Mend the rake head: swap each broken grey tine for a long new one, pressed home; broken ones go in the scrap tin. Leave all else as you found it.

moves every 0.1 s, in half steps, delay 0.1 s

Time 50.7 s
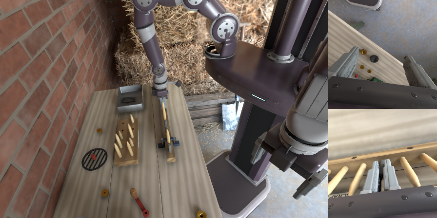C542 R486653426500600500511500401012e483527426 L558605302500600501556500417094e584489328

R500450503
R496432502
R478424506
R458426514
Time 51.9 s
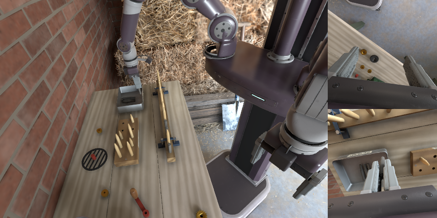C542 R454632445508600500511499401012e486516439 L557605302500600501556501417094e584489328

R457544546504500488500
R473534530503500492500
R489518515502500497500
hold
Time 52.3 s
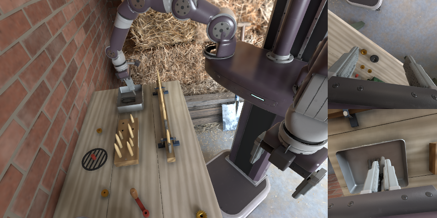C542 R444641455519598502511500401012e478533444 L557605302500600501556500417094e584489328

R501498498
hold
R501502498
R503522500
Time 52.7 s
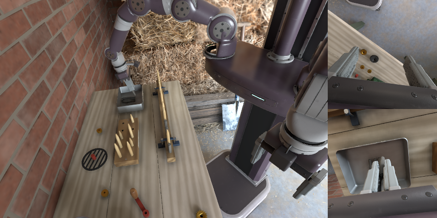C542 R443642456519598502511500401012e478534444 L558605302500600501556500417094e584489328

R503542500
R503546500
R503538500500500500515
R503520500
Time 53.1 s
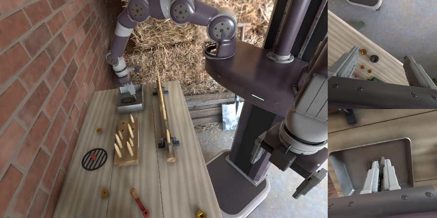C542 R443650456519598502511500401012e476541445 L557605302500600501556500417094e584489328

hold
R503498500
hold
hold
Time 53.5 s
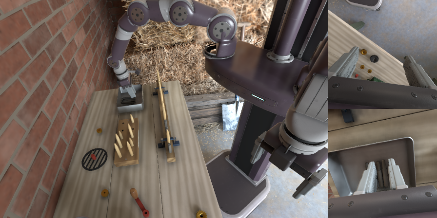C542 R443653456519598502511500401027e475543445 L557605302500600501556500417094e584489328

hold
hold
hold
R504496498
hold
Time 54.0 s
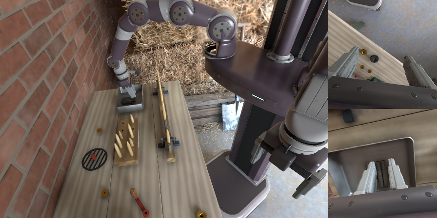C542 R443653456519598502511500401027e475544445 L557605302500600501556500417094e584489328

hold
hold
R510496483499500502500
R518496461499500504500
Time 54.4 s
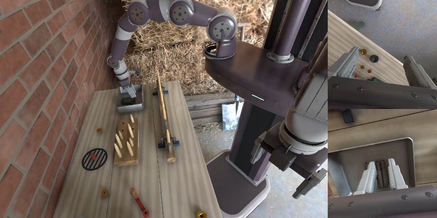C542 R444653455519598502511500401027e475543445 L557605302500600501556500417094e584489328

R523494440500500507500
R529494422499500509500
R536494410497500510500
R537494401497500510500
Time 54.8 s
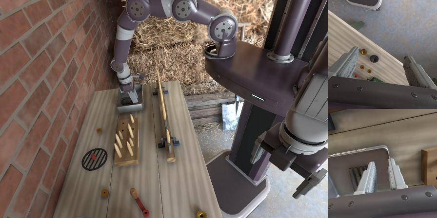C542 R448652443514599502511500401027e476537437 L557605302500600501556500417094e584489328

R537494398497500510500
R535496397496500512500
R532496395497500510500
R529496395499500509500
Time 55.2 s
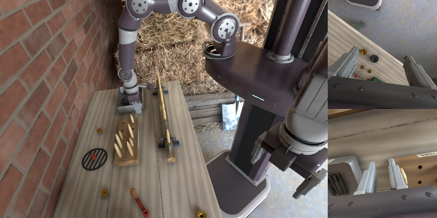C542 R456652417504600501511500401027e479531422 L557605302500600501556500417094e584489328

R523498393498500506500
R514500395498500503500
R503504404
R490508421
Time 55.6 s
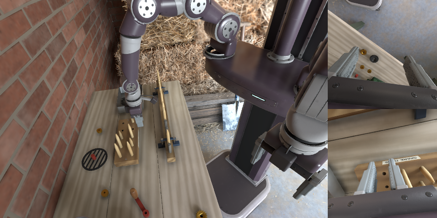C542 R459652394500600501511501401027e483530404 L558605302500600501556500417094e584489328

R474510447
R462510470
R465508487
R474506498
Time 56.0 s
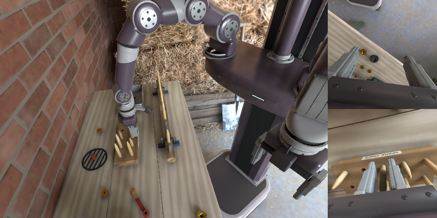C542 R453654383501600500511500401027e483536397 L558605302500600501556500417094e584489328

R484502501
hold
hold
R502498501499500502473
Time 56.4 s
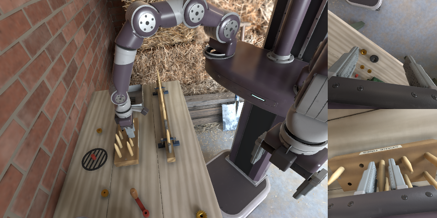C542 R450655383501600500511500401027e482538398 L558605302500600501556500417094e584489328

hold
hold
hold
hold
hold
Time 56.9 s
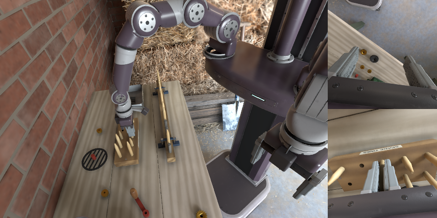C542 R450655384500600500511500401012e482538398 L557605302500600501556500417094e584489328

R501482498
R501464498
R503452500
R505444504
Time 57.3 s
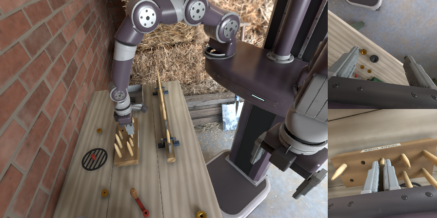C542 R450650384500600500511500401012e483535398 L557605302500600501556500417094e584489328

R517444514
R528450530
R536458546
R543468560
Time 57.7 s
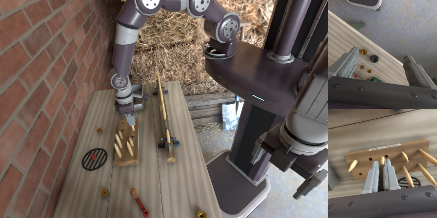C542 R454639388499600499511499401012e487524401 L558605302500600501556500417094e584489328

R551478573
R555488581e507464542 Le500500500
R557494585
R560500588
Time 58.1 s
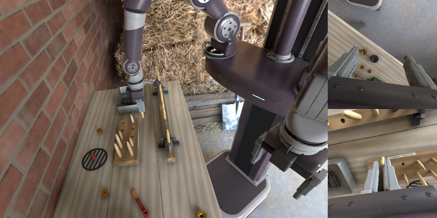C542 R465635404500600499511499401012e490514410 L558605302500600501556501417094e584489328

R564510583
R564514576
R560520561
R554524544
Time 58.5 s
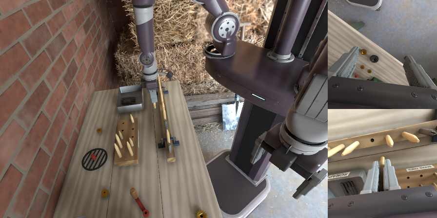C542 R478637421500600499511499401012e491511421 L558605302500600501556500417094e584489328

R545524527
R529520511
R515510503
hold
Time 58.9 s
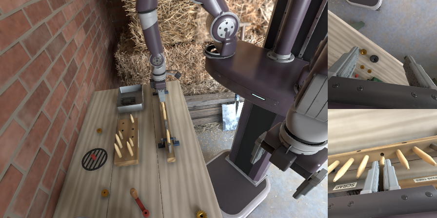C542 R486642426500600500511500401012e489515426 L557605302500600501556500417094e584489328

R503498500
hold
R502500501
R502510501
R503518502
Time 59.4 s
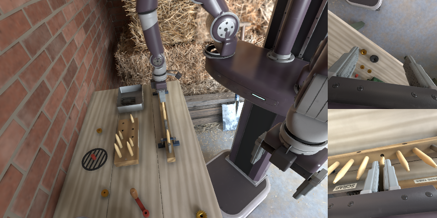C542 R487643426500600500511500401012e489516426 L558605302500600501556500417094e584489328

R504518501
R503516500
hold
R502502501
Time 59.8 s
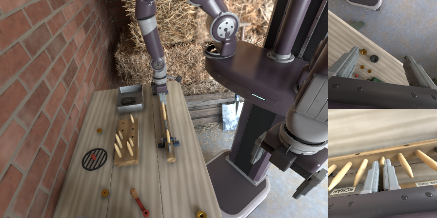C542 R487647426500600500511500401012e487520426 L557605302500600501556500417094e584489328

hold
R503498500
R503500500
R503512500
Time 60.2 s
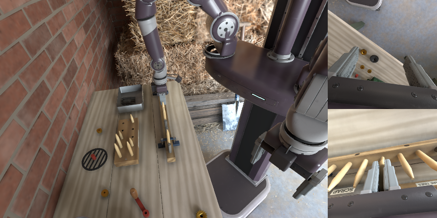C542 R487647426500600500511500401012e487521426 L557605302500600501556500417094e584489328

R503522500
R503524500
R503522500
R503516500
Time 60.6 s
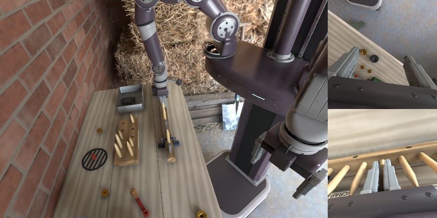C542 R487652426500600500511500401012e485525426 L557605302500600501556500417094e584489328

R503512500
hold
R503510500
hold
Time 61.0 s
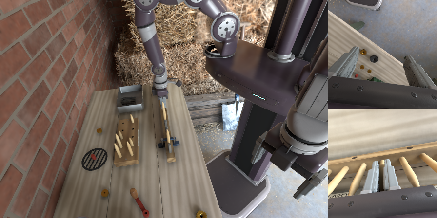C542 R487653426500600500511500401012e484527426 L558605302500600501556501417094e584489328

hold
R503502500
R503496500
R503494500
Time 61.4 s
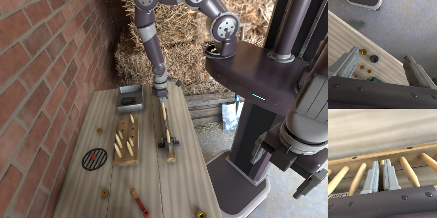C542 R487653426500600500511500401012e484526426 L557605302500600501556500417094e584489328

hold
hold
R503498500
R503498500500500500500
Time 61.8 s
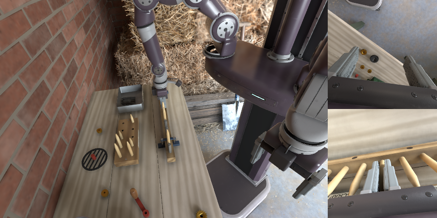C542 R487653426500600500511500401012e484526426 L557605302500600501556500417094e584489328

hold
hold
hold
hold
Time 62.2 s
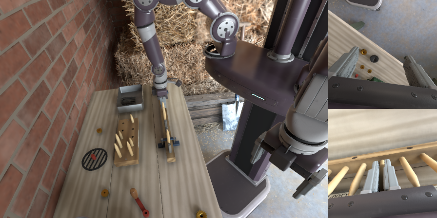C542 R487653426500600500511500401012e484526426 L557605302500600501556500417094e584489328

hold
hold
R502498501500500500515
hold
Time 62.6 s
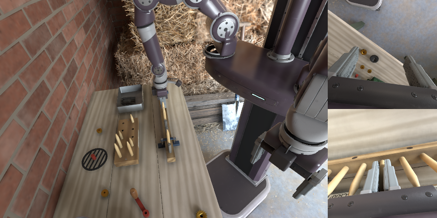C542 R487653426500600500511500401012e484526426 L557605302500600501556500417094e584489328

hold
hold
hold
R514494501
R532488503
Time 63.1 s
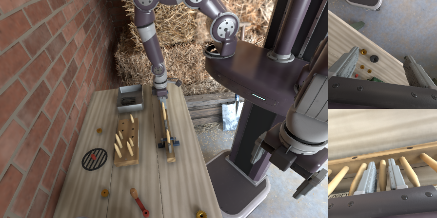C542 R487653426500600500511500401027e484526426 L557605302500600501556500417094e584489328

R545486496499498502500
R552486479
R547488455500500500500
R538490434
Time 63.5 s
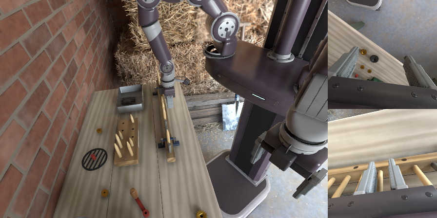C542 R497650423500600500511500401027e486524424 L558605302500600501556500417094e584489328

R527494418
R516498410
R502502412
R489506420
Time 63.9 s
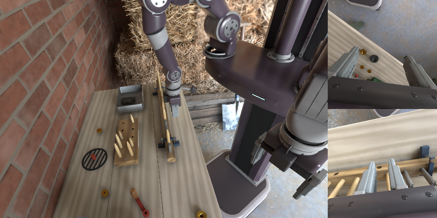C542 R501649404500600501511501401027e492523403 L557605301500600501556500417094e584489328

R473510438
R459514461
R458514480
R466510495
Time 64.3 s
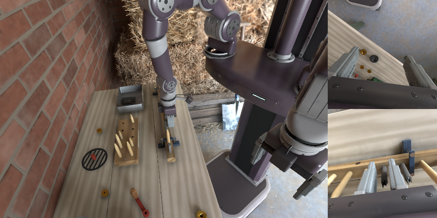C542 R495651393500600500511500401027e495525393 L558605301500600501556500417094e584489328

R480506503
hold
R500498500
R501498498500500500473
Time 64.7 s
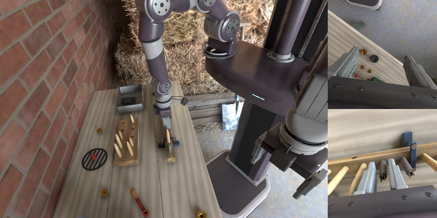C542 R490653392500600500511500401027e492527394 L558605302500600501556500417094e584489328

hold
R502498501
hold
hold
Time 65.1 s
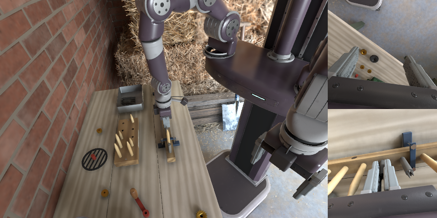C542 R490653392501600500511500401012e492527394 L558605302500600501556500417094e584489328

hold
R502486501
R503472500
R501454498
